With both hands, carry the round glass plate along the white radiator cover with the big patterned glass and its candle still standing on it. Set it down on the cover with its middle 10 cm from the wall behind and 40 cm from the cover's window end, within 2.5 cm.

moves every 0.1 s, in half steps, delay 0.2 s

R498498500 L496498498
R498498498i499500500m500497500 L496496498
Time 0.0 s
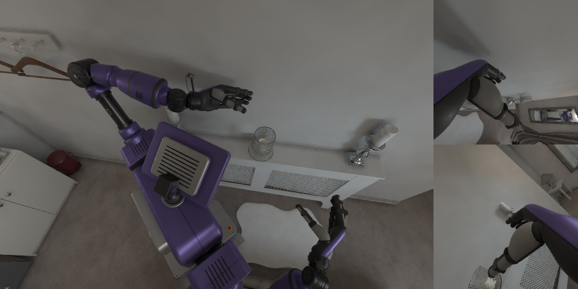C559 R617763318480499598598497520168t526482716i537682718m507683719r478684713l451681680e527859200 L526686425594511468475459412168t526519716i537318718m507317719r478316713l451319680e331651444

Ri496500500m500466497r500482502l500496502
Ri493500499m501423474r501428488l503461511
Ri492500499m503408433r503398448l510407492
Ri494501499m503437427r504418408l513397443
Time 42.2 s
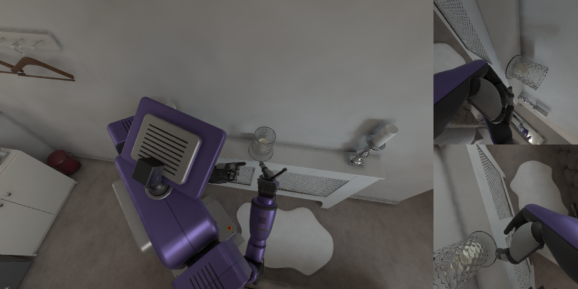C559 R567822397485546588550580467039t526537717i527627719m511577630r483570615l462569604e533823247 L527804391597478508483411457000t537423640i530416718m511424630r483430616l461432605e348824408

R500508524486500499500e551470545 L523596512490492527500e584510539
R499506518490500497500e546472537 L535590520492492524500e590510540
R501506514492498497500e542474529 L546578531493494522500e587510524
R501506510494498500500e539476523 L552562533493496520500e589508526
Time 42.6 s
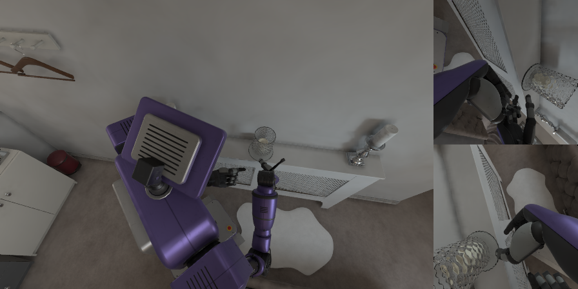C559 R568824402487555582551575458039t526537717i527627719m511577630r483570615l462569604e542818255 L531826393599498515503407464000t537423640i530416718m511424630r483430616l461432605e360826414

R500502506496498500500e533478514 L550542529495498516500e593496552
Re521486509 L529522518e571492551
L510506507498502506500
hold
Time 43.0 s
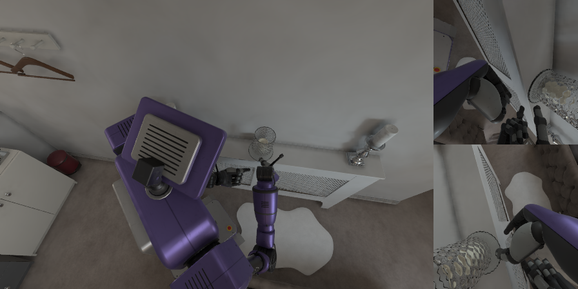C559 R569826404487559580552572455039t526537717i527627719m511577630r483570615l462569604e548814257 L542839400598508518514406467000t537423640i530416718m511424630r483430616l461432605e374826420

L496496498
hold
hold
L500498498
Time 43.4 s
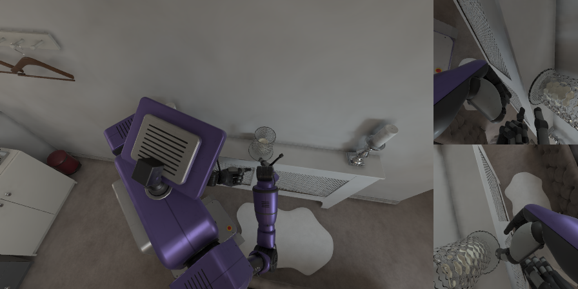C559 R569826404486559580552573456039t526537717i527627719m511577630r483570615l462569604e548814257 L542840400598511517516406468000t537423640i530416718m511424630r483430616l461432605e374826421

L500498500
hold
hold
hold
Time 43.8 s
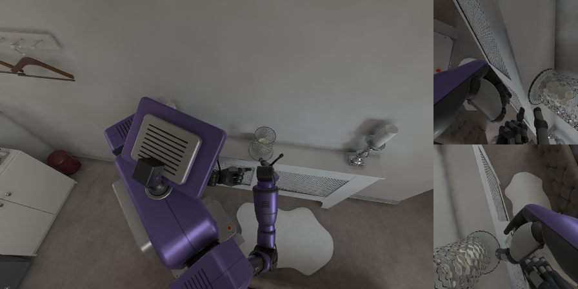C559 R568826404486559580552573456039t526537717i527627719m511577630r483570615l462569604e548814257 L542840400598511517516406468000t537423640i530416718m511424630r483430616l461432605e375826421

L498500498
R498500500
Re502484504 Le512488501
R498498498e502478500 L498498498e510480503
R498494498500500500500e502480502 L498496498e512482505
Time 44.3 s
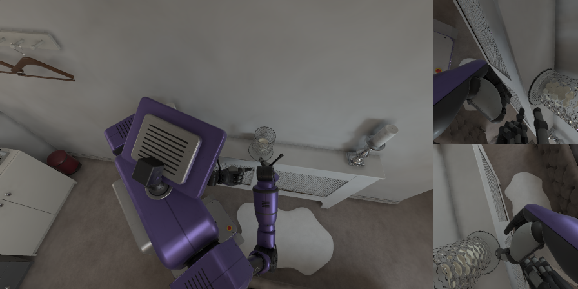C559 R568826404486559580552573456039t526537717i527627719m511577630r483570615l462569604e548814257 L542840400598511517516406468000t537423640i530416718m511424630r483430616l461432605e374825421

hold
R498500500
hold
hold
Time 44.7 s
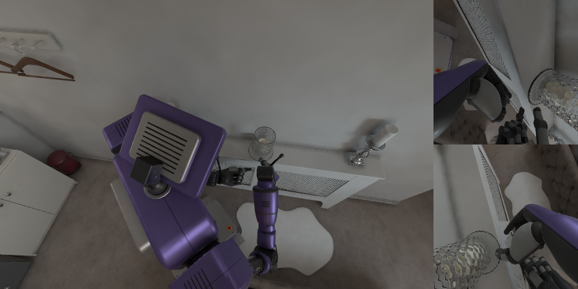C559 R568826404486559580552573456039t526537717i527627719m511577630r483570615l462569604e547812256 L542840400598511517516406468000t537423640i530416718m511424630r483430616l461432605e374823421

hold
R501514510 L501498510
R507530522 L505498522
R506536526 L506498530
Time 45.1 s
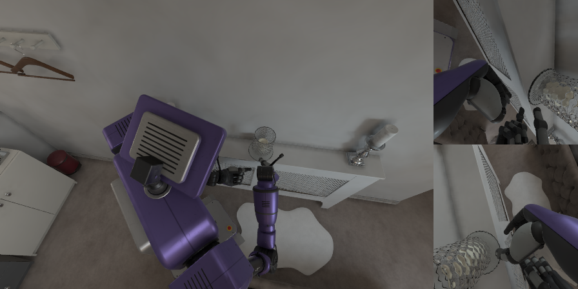C559 R569826404486559580552573456039t526537717i527627719m511577630r483570615l462569604e547812256 L542840400598511517516406468000t537423640i530416718m511424630r483430616l461432605e374823421

R503532522 L504498528
R499528512 L503498520502500500500
R498524506 L501498516
R498518502e504496504 L499500512
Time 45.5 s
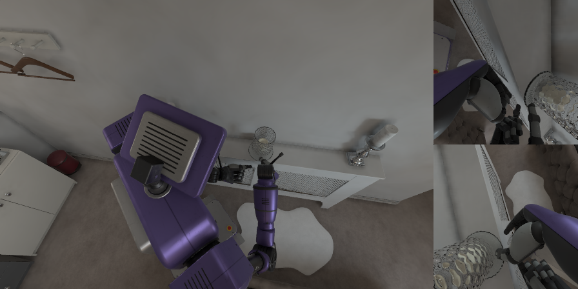C559 R570834410486559580552573456039t526537717i527627719m511577630r483570615l462569604e545813258 L544839407598510517515406468000t537423640i530416718m511424630r483430616l461432605e374822426

R498514500 L499500508
hold
R498504496t498503500
Rt497504500
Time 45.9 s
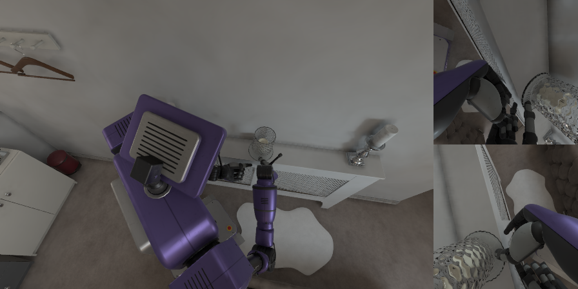C559 R570837411486558580552573456042t528534718i527627719m511577630r483570615l462569604e545813257 L544840409598511517516407468000t537423640i530416718m511424630r483430616l461432605e374821427

Rt497505500 L498498498
Rt497506499
hold
Rt496507499 L498498498
Rt496507499
hold
Rt496508499
L498498498
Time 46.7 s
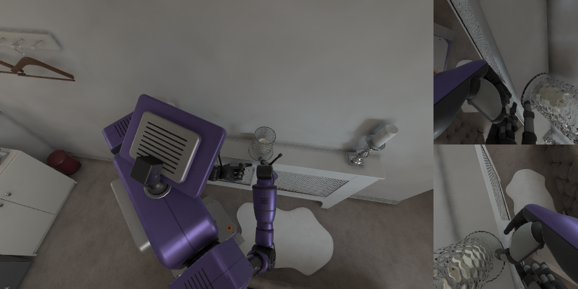C559 R570837411486558580552573456041t527535718i527627719m511577630r483570615l462569604e545813257 L544839409598511517516407468000t537423640i530416718m511424630r483430616l461432605e374821427

hold
R500504498t496508498 L498496500
R500502502t495509498 L500490506
R502502500502496498500 L501488508
R503504490504492494500 L501492508
R501506478507488492500 L500496504
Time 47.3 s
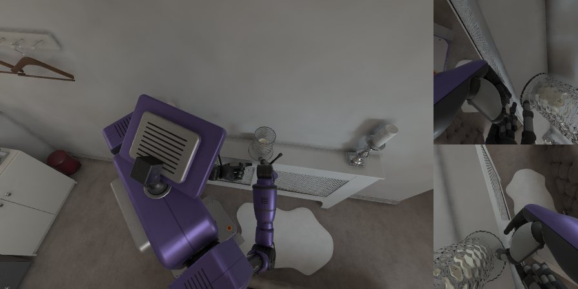C559 R570837412485558580552573457039t525537717i527627719m511577630r483570615l462569604e545813257 L544838410598511518516407468000t537423640i530416718m511424630r483430616l461432605e374821428

R500506470508486493500t497507499 L500496502
R498504464510486493500
R497504458511486491500 L500498498500500500500
R497504454511486491500t494509499 L498498498
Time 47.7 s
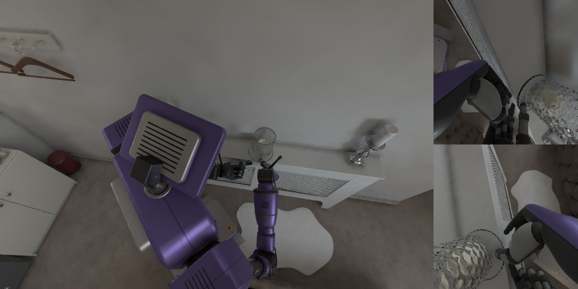C559 R570837408481554582559573465041t528535718i527627719m511577630r483570615l462569604e546814248 L544838411598511517516407468000t537423640i530416718m511424630r483430616l461432605e374820429

R495504452510486493500t493508499e515494427
R495504452510486493500
R497504454510484493500t492507499 L500496498
R497502458510484493500t491507499
